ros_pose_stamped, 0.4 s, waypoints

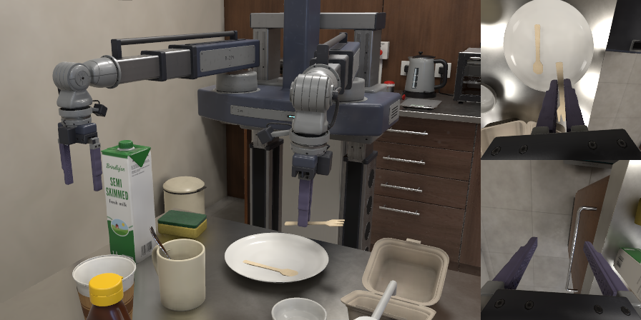R 660 -223 1002, 0 0 -100, 0 100 0, 80. L 610 297 1003, -9 -6 -99, -98 -17 10, 10. Camera 1422 624 1379, -83 -47 -29, -49 87 -1
right_pose: {position: {x: 0.6598, y: -0.2233, z: 1.0017}, orientation: {x: 0.000, y: -1.000, z: 0.000, w: 0.000}}
right_gripper: {position: 0.0800}
left_pose: {position: {x: 0.6104, y: 0.2971, z: 1.0030}, orientation: {x: 0.766, y: -0.640, z: -0.013, w: 0.053}}
left_gripper: {position: 0.0099}

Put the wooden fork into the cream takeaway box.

right_pose: {position: {x: 0.6597, y: -0.2235, z: 1.0015}, orientation: {x: 0.000, y: -1.000, z: 0.000, w: 0.000}}
left_pose: {position: {x: 0.6332, y: 0.4229, z: 1.0171}, orientation: {x: 0.849, y: -0.495, z: -0.184, w: 0.004}}
left_gripper: {position: 0.0001}
